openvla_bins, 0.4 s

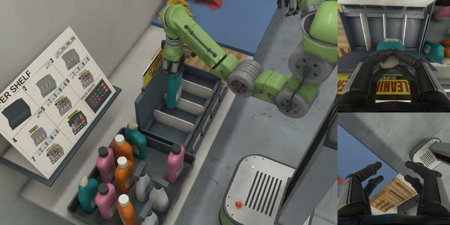R 558 -487 1761, 0 61 79, 33 75 -58, 50, tips 19 -33 146, 18 33 147, -18 33 147, -18 -33 146. L 20 -157 1424, 0 62 79, -43 71 -56, 0, tips 19 5 146, 18 -7 146, -18 -6 146, -18 6 146. Base. Camera 1311, 0 -61 -79

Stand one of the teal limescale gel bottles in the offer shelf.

128 128 128 128 128 128 101 128 128 128 128 128 128 128 128 128 128 128 128 143 83 163 128 128 128 0 128 128 128 128 128 128 128 128 128 128 128 128 128 128 128
